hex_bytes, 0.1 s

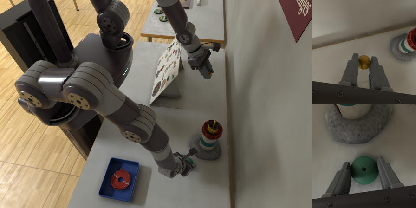R 128 897 358, 45 80 40, 67 -1 -74, 52. L 219 615 653, 52 85 -10, -51 22 -83, 24. Base. Camera 917, -2 78 62, 100 3 0

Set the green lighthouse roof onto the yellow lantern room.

85380679780080080085E800800800800800800D63800800800
